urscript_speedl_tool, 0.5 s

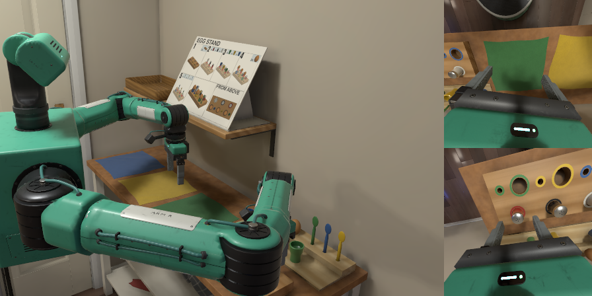R 157 640 884, 0 100 0, -58 0 82, 64. L -143 562 1217, 0 100 0, -39 0 92, 110. Base. Camera 741, 1 35 93, 100 -3 0

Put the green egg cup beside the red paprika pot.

speedl(in_tool([-0.126, 0.028, -0.050, 0.00, -0.02, -0.02]), a=5) # right
rq_move(106) # right
speedl(in_tool([0.000, 0.000, 0.000, 0.00, 0.00, 0.00]), a=5) # left
rq_move(0) # left
set_base([0.000, 0.000, 0.000])
